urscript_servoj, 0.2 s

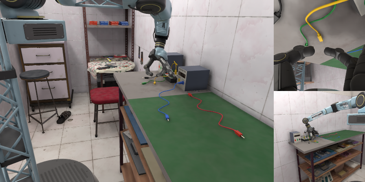R joints 45 89 68 89 98 -93 -62, 681 -123 901, -38 -21 -90, 27 -96 11, 22, tips 0 -24 158, 30 122 160, 0 22 160, -30 124 157. Torso joints 685. Camera -100 -922 1242, 58 72 -37, 78 -62 2
servoj([0.7857, 1.5497, 1.1916, 1.5452, 1.7045, -1.6264, -1.0889])
rq_move(218)
set_thumb([0.000, -0.024, 0.158])
set_index([0.030, 0.122, 0.160])
set_middle([0.000, 0.022, 0.160])
set_ring([-0.030, 0.124, 0.157])
set_torso([0.685])

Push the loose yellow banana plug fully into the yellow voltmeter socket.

servoj([0.7861, 1.5542, 1.1871, 1.5459, 1.6967, -1.6169, -1.0874])
set_index([0.030, 0.125, 0.156])
set_middle([0.000, 0.023, 0.159])
set_ring([-0.030, 0.124, 0.158])
